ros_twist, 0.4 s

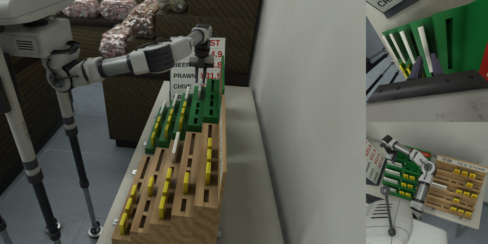R 718 325 240, 1 0 -100, 100 1 1, 22. Base. Camera 761 -900 783, -8 84 -54, 99 11 3

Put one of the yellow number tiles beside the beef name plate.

twist: {linear: {x: 0.001, y: -0.206, z: 0.057}, angular: {x: 0.00, y: 0.00, z: 0.00}}
gripper: {position: 0.022}
cmd_vel: {linear: {x: 0.000, y: 0.000}, angular: {z: 0.000}}
